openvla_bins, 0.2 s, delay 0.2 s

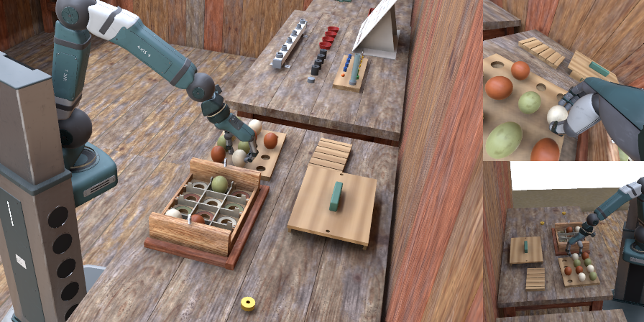R -4 -22 1528, -4 71 71, 92 30 -25, 35, tips 15 21 125, 21 71 126, 4 71 126. Base. Camera 858, 6 -84 -54

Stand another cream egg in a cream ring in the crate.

128 124 126 128 128 128 50 128 132 127 128 125 127 128 127 128 128 128 128
